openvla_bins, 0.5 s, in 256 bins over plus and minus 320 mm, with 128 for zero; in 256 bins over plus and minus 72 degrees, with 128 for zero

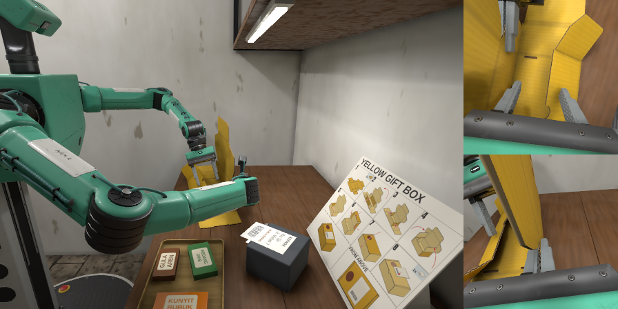R -5 115 940, -23 4 97, 96 -11 24, 2. L -94 98 990, 29 95 -14, -95 26 -17, 64. Base. Camera 1277, 0 -95 -31

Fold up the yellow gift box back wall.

128 128 128 128 128 128 0 118 98 124 131 128 126 149 128 128 128
